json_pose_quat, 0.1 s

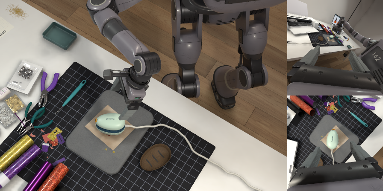R 420 -520 170, 2 -36 -93, -100 -7 0, 94. L 395 88 320, 6 -98 -21, -94 -12 31, 94. Camera 1047 -652 1407, -45 15 -88, 20 98 6
{"right": {"position": [0.420, -0.520, 0.170], "rotation": [0.124, 0.719, -0.671, 0.133], "gripper": 0.094}, "left": {"position": [0.395, 0.088, 0.320], "rotation": [0.498, 0.645, -0.436, 0.381], "gripper": 0.094}}

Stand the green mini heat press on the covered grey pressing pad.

{"done": true}
